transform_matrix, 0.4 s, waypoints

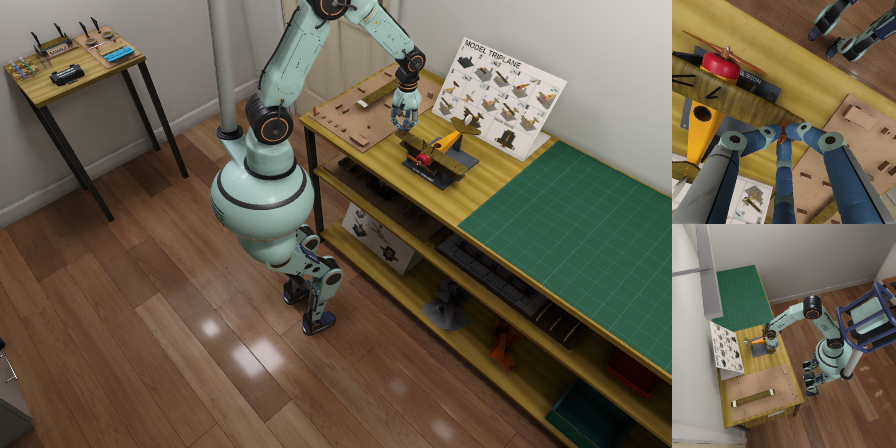R 416 -77 946, -2 -3 -100, -15 99 -3, 6, tips 0 -11 147, 9 5 147, -9 5 146. Base. Camera -410 -1110 2016, 30 57 -77, 86 -51 -4
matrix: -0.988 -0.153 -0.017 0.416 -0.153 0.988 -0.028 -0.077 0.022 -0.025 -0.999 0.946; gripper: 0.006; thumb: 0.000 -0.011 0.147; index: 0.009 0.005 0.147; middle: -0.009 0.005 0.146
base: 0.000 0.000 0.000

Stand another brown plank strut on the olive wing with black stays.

gripper: 0.015; thumb: 0.000 -0.016 0.147; index: 0.013 0.007 0.147; middle: -0.013 0.008 0.146
